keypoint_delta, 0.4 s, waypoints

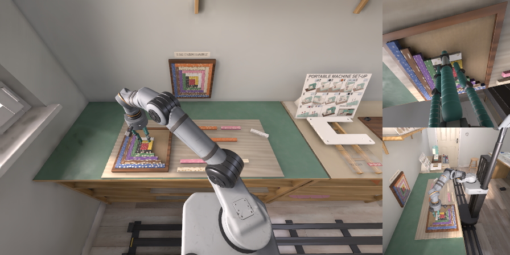R -276 670 469, 0 100 0, 86 0 50, 41. Base. Head 0 50. Camera 1520, 0 77 64, 100 0 0

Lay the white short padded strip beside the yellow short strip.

R500497501497500498505500502 B500500500
